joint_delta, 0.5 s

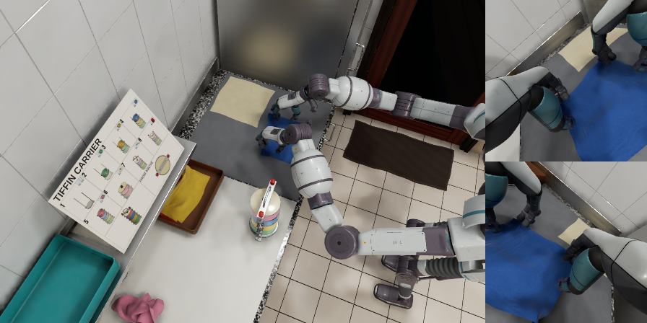R joints 70 31 -32 88 37 -75 16, 877 -223 40, 1 1 -100, 98 20 1, 48, tips 21 24 153, 29 92 154, 6 92 155. L joints 84 16 -56 82 30 -76 40, 878 -45 40, 1 0 -100, -98 19 -1, 46, tips 21 -25 153, 30 -92 154, 6 -91 154. Torso joints 446. Base. Camera 629 892 1519, 20 -47 -86, -92 -39 0

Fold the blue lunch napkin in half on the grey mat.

R491498498494494513499501t500500500i500500500m500500500 L492498498491493513498501t500500500i500501500m500500500 B500500500
